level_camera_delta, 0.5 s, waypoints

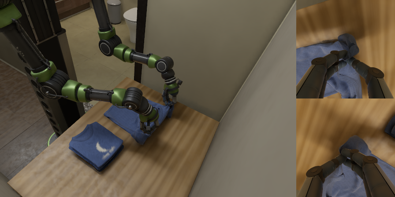R 73 795 524, 6 100 -4, -100 6 -4, 0, tips 0 -7 144, 12 0 146, -12 0 146. L 190 795 715, 4 100 -3, 62 -5 -78, 0, tips 0 8 146, 12 -4 147, -12 -4 146. Base. Camera 903, 7 73 68, 100 -9 0

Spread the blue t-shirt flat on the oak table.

R503505497500501500500t500531479i500474484m500475484 L504505498500500499500t500465475i500528483m500526484 B500500500
